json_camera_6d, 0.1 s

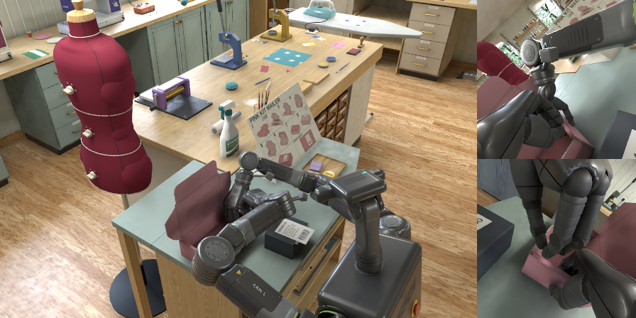R 10 224 1497, 12 85 51, -59 48 -65, 3, tips 16 40 122, 20 59 124, 3 59 123, -12 59 121, -27 61 108. L 52 182 1421, -23 64 73, 44 74 -52, 1, tips 15 -39 124, 21 -55 125, 4 -54 125, -13 -51 122, -28 -54 109. Base. Camera 1920, -2 -82 -58
{"right": {"position": [0.010, 0.224, 1.497], "rotation": [0.801, 0.224, -0.556, -0.587, 0.478, -0.654], "gripper": 0.003, "thumb": [0.016, 0.040, 0.122], "index": [0.020, 0.059, 0.124], "middle": [0.003, 0.059, 0.123], "ring": [-0.012, 0.059, 0.121], "little": [-0.027, 0.061, 0.108]}, "left": {"position": [0.052, 0.182, 1.421], "rotation": [0.870, -0.199, 0.451, 0.436, 0.738, -0.515], "gripper": 0.001, "thumb": [0.015, -0.039, 0.124], "index": [0.021, -0.055, 0.125], "middle": [0.004, -0.054, 0.125], "ring": [-0.013, -0.051, 0.122], "little": [-0.028, -0.054, 0.109]}, "base": [0.000, 0.000, 0.000]}

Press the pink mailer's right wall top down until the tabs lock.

{"right": {"position": [0.010, 0.226, 1.498], "rotation": [0.799, 0.225, -0.558, -0.589, 0.479, -0.651], "gripper": 0.000, "thumb": [0.018, 0.067, 0.109], "index": [0.020, 0.041, 0.117], "middle": [0.004, 0.051, 0.120], "ring": [-0.012, 0.056, 0.120], "little": [-0.027, 0.061, 0.108]}, "left": {"position": [0.052, 0.179, 1.430], "rotation": [0.851, -0.228, 0.474, 0.467, 0.743, -0.479], "gripper": 0.000, "thumb": [0.015, -0.042, 0.124], "index": [0.021, -0.051, 0.125], "middle": [0.004, -0.051, 0.125], "ring": [-0.013, -0.051, 0.122], "little": [-0.028, -0.053, 0.109]}, "base": [0.000, 0.000, -0.001]}
